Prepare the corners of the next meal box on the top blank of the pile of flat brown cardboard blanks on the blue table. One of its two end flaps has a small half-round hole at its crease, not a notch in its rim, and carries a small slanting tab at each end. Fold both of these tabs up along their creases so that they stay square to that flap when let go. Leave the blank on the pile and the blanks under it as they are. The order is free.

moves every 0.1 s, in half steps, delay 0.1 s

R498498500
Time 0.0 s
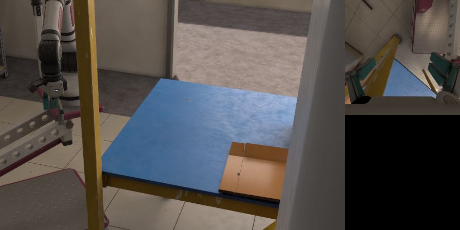C528 R404713633500600501451500587120e399611709

R491498515500502498500
R479498538500504496500
R473498566498506494500
R475500588497508492500
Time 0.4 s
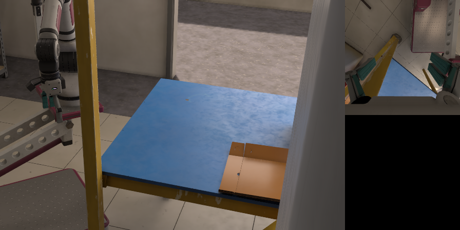C528 R402714638502600500453501588120e399609712

R494506599499510492500
R522510597499510490500
R553514580499510490500
R577518558499510492500
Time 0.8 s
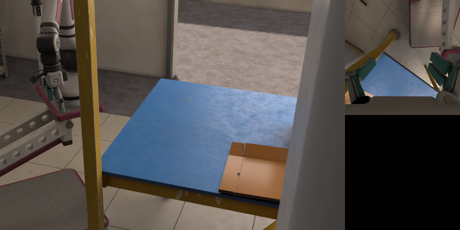C528 R403716659509600498460506591120e397605730

R593518538499510492500
R600518526499510490500
R604518515499510490500
R605518507499508490500
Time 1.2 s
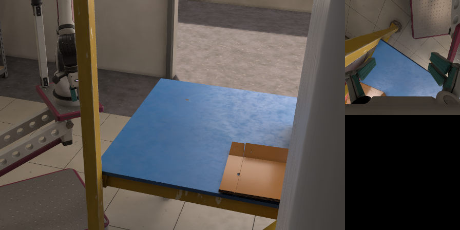C528 R423721667514599496467509594120e398604735

R607516503499508488500
R606516499497510488500
R604516495497510490500
R606516491499510490500
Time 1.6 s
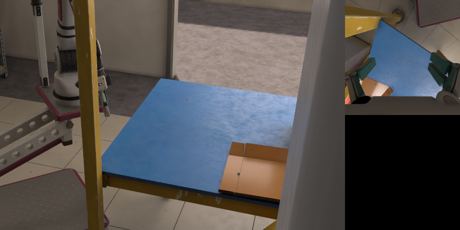C528 R446725668520598493475512596120e403605729

R608514491499510488500e532514451
R607514489497510488500
R607516487497510488500
R607516487497508488500
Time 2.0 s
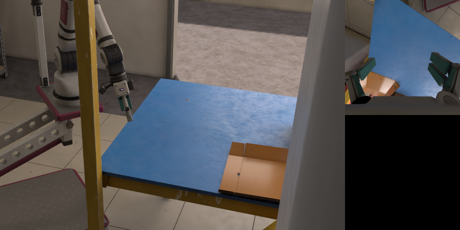C528 R469729666526596490483514598120e410608720

R605514485497508490500
R605514485497510490500
R605516485497510488500
R603516483497510488500
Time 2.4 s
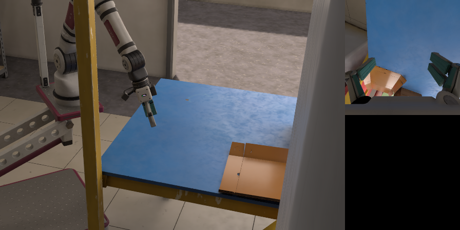C528 R492733664531594487491517598120e423613712

R605516483497510490500
R605516485497510490500
R603514483497510490500
R603514483495510488500
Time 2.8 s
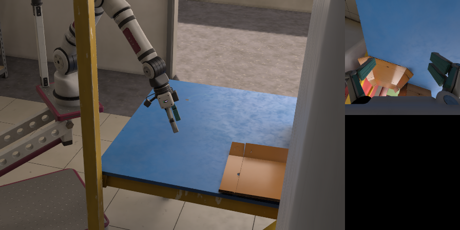C528 R515737661536592483500518598120e438621708

R603516483495510488500
R603516485497510490500
R603516485497510490500
R603516487497508490500
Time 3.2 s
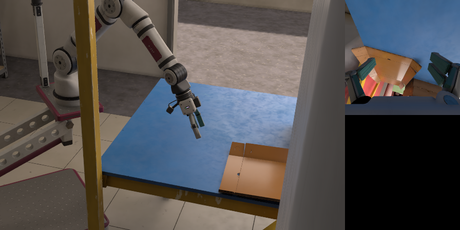C528 R534741658540589479508519598120e453631708

R603516489495508490500
R604518491495510488500
R592516496497510490500
R572512498497508492500
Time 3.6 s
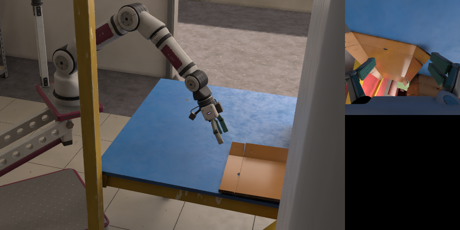C528 R560746656545586474517520596120e468644710

R550506500498504494500
R530504500498502496500
R516500501
R506498501
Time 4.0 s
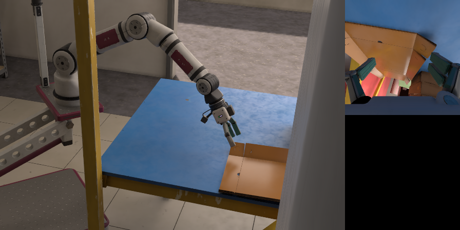C528 R570748656546584472521520596120e475653712

R500496498
R498496498500500498500
R498496500
hold
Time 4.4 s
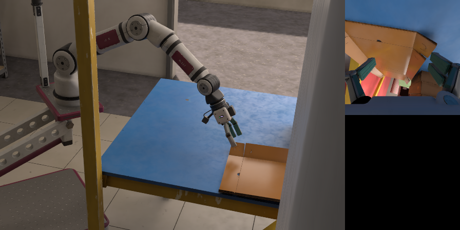C528 R570748656547584472521520596120e476654713

hold
hold
R498494500
R496492500
R496490500
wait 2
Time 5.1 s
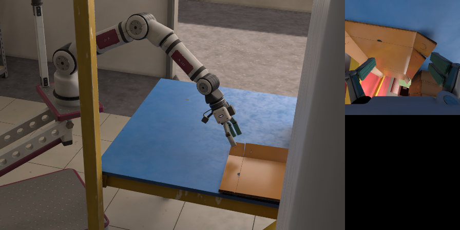C528 R570748656547584472521520596120e476654712

R497508514
R498520528
R500524528
R503520516
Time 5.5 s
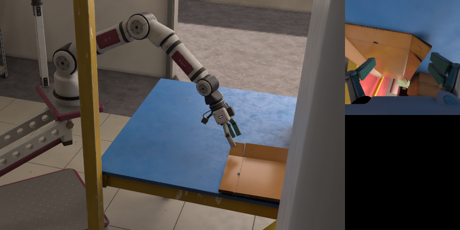C528 R570751660547584472521520596120e476654714

R504512504
R506506496
R507500491
R507498491
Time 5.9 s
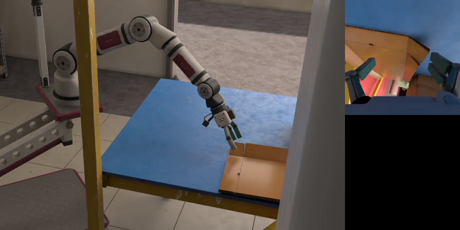C528 R572754660547584472521520596120e478656715

R507496493
R509494493
R510494495
R512494495
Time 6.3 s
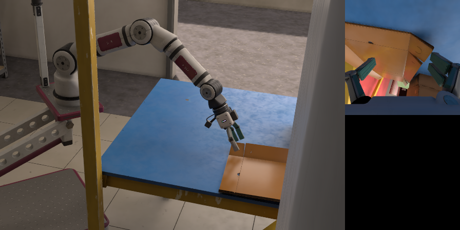C528 R574754659547584472521520596120e479659714

R512494495
R510494495
R507494493498502498500
R505494494
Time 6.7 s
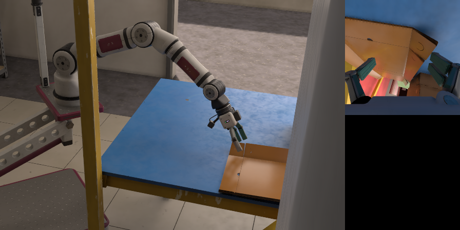C528 R577754658547584472521521596120e480662713

R505494494500500500500
R501492492
hold
R500494498
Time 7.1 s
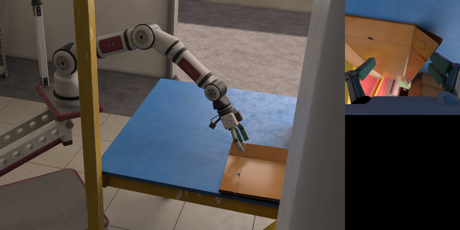C528 R578754656547584471521521595120e481664713

hold
R498496500
hold
hold
hold
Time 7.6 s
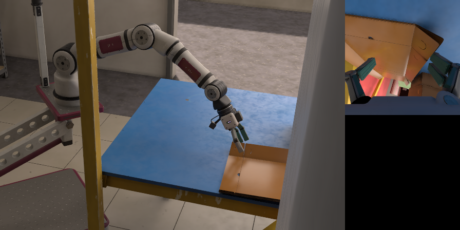C528 R578754656547584471522521595120e481664712

R495490490
R490484479500498498500
R487478469
R489478465
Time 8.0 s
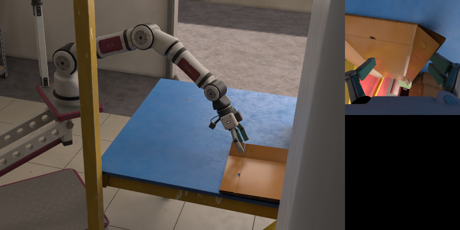C528 R577753654547583471521521596120e480663711

R489482465
R487488463
R490492471
R492496477
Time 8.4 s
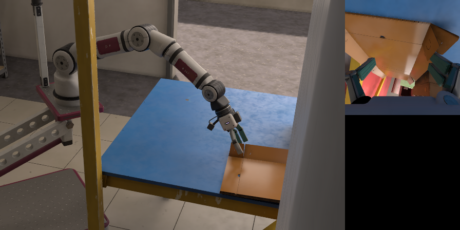C528 R575750646548583472521521596120e478663706

R495496488
R497496492
R498496496
hold
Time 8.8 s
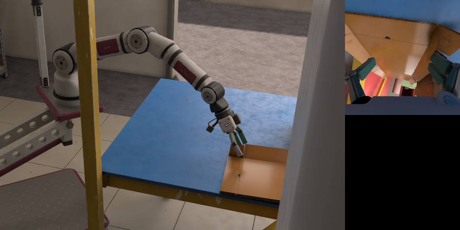C528 R575750643548583472521521596120e477664703

hold
hold
R499490506500500502500
R499484510
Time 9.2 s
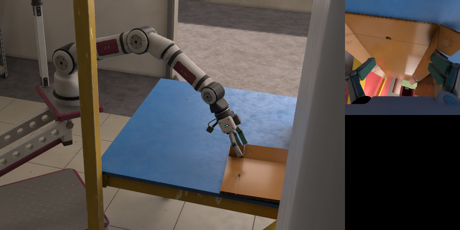C528 R574750642548583472521521596120e477665703

R501472510
R498466504
R489464485504500496500
R475474462507502491500
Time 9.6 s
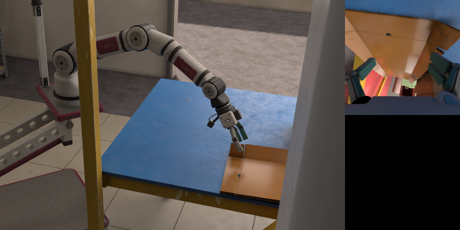C528 R575745643547584472521520596120e477662704

R458484433511502487500
R451494418515502485500
R446504406517504483500
R446512408517502483500
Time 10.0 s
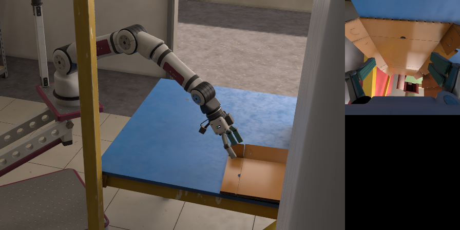C528 R566743629554581478524510597120e468660692

R446518410515502483500
R449526414515502483500
R460528433513502485500
R468524449511502489500
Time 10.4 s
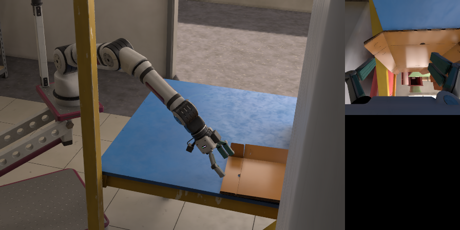C528 R556748610564576486526496596120e456669674

R479516470507502493500
R486510481504502496500
R493504493502500496500
R494502497
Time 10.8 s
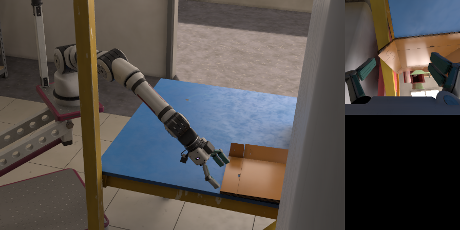C528 R553752604567574489527490596120e452677667

hold
R498496500
hold
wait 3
R508502495498498494500
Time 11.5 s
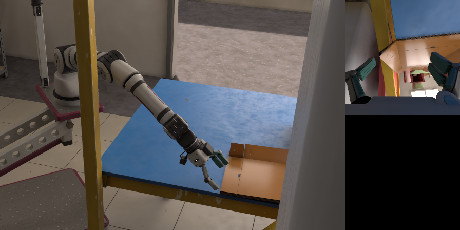C528 R552753603567573489526490596120e451678666

R517506491497498488500
R515508493
R510504501
R508500505
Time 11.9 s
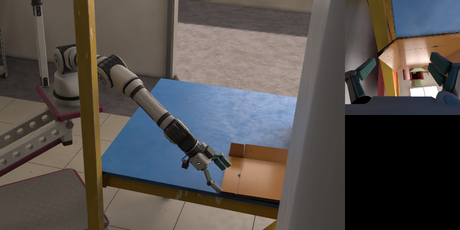C528 R555755602571570489525489596120e451682665

R508498503
R508496501
R508496501
R510494503
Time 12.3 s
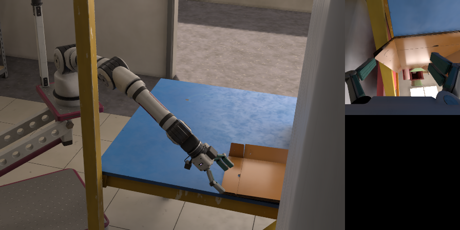C528 R557755602571569489525489596120e453684665

R510494501
R510494501
R510494501
R508494501
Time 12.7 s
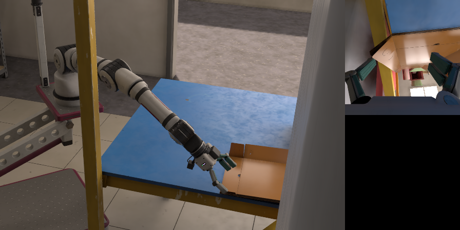C528 R560755603571570489525489596120e455687667

R506494503
R504494506
R503494508
R500494504
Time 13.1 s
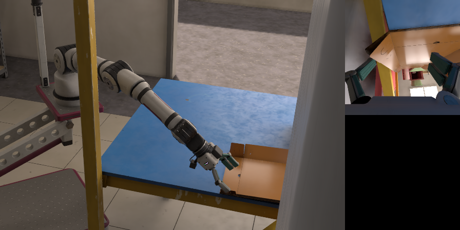C528 R562755603571570489525489596120e457688668

hold
hold
R499494512500498498500
R502492524
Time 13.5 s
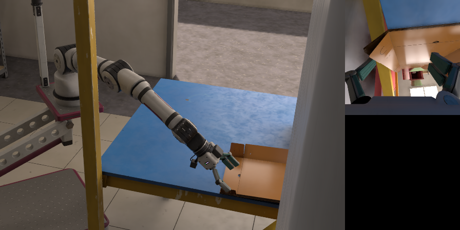C528 R562755604571570489525489596120e457688668

R503486532
R505484534
R505484534
R505490532
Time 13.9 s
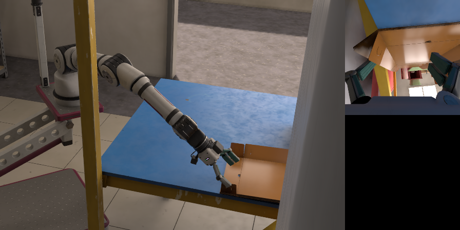C528 R563753610572569489524489596120e455681668

R504494526
R502496520
R501496514
hold
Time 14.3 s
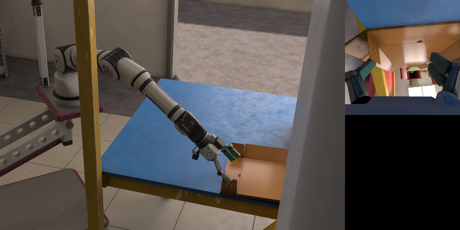C528 R564753615572569489524489596120e455676670

R500496504
R498496502
hold
hold
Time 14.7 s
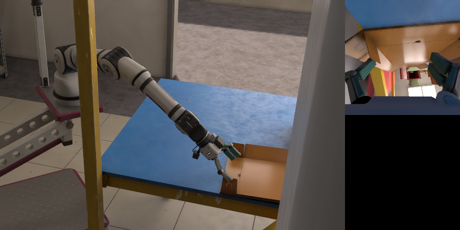C528 R565753616572569490524489596120e456676670

hold
R496488494498502500500
R493480491
R495470492
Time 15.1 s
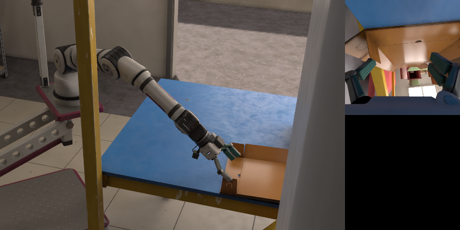C528 R564752615571569489525490596120e455676670

R498464496500500502500
R503460514497500506500
R509464531493500509500
R519468555489498515500
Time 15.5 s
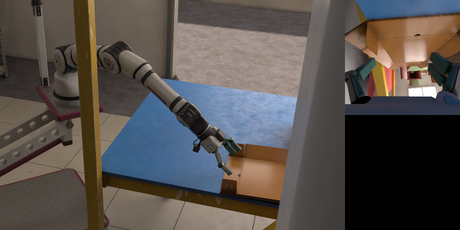C528 R565745617569571487525493596120e456671672

R524474570486498519500
R531478582484496519500
R529486580484498519500
R529496582486498521500
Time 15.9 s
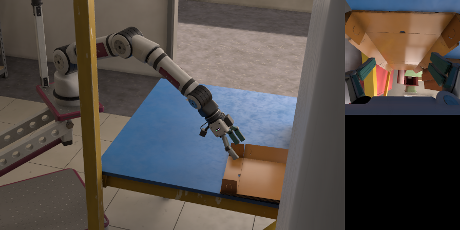C528 R570741631560578481523506597120e465661686

R529504582486498521500
R519514561487498517500
R512518543491498511500
R506514522495500506500
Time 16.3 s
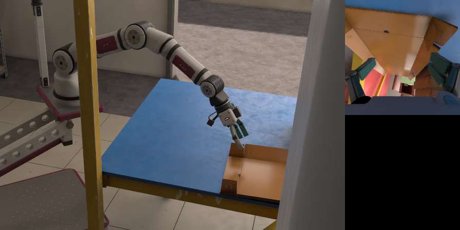C528 R575744646550583474520518596120e475660703

R503508512496500504500
R498502504
R498498502
hold
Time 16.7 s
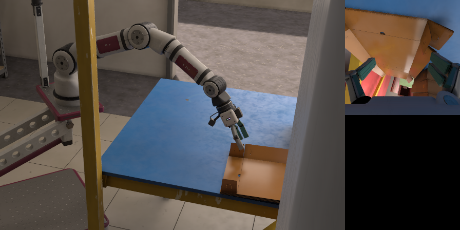C528 R576746648548583472519521596120e478661707

hold
R496506494
R493516489
R492514481
R492504477
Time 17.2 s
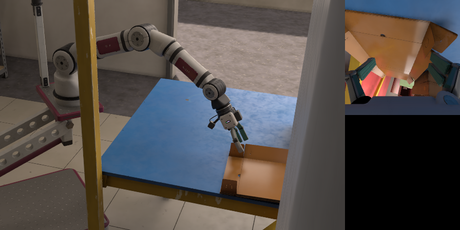C528 R576749647547584472519521596120e478663706

R490498473
R492496477
R493496483
R495496490
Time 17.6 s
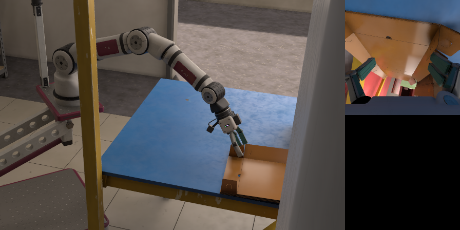C528 R574750641547584472519521596120e477665702

hold
R498496500
hold
hold
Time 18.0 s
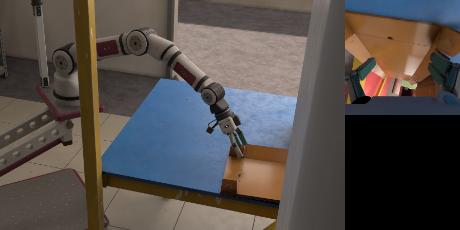C528 R574750641548583472519521596120e477665702

hold
R500490506
R501482512
R501472512
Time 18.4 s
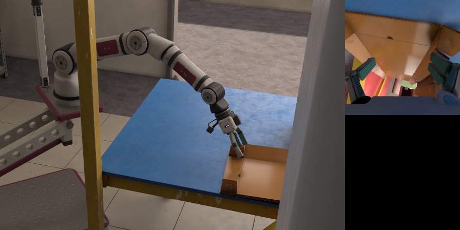C528 R575749641548583472519521596120e477665702

R499464506
R494454499
R485446491502500500500
R468438477
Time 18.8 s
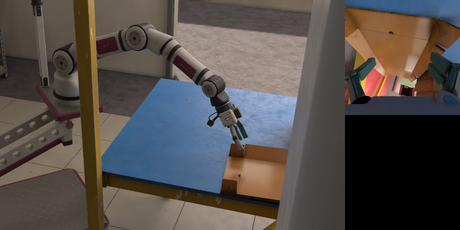C528 R574742642548583472519521596120e476661703

R449434466
R438442457
R434452453
R442466459
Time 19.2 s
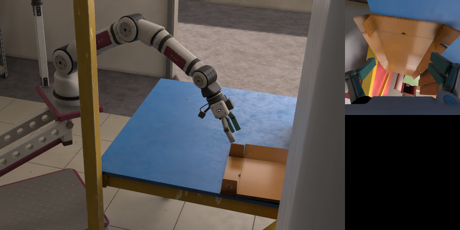C528 R564730634548583473519520596120e468652700

R457476471
R477488488
R490492495
hold
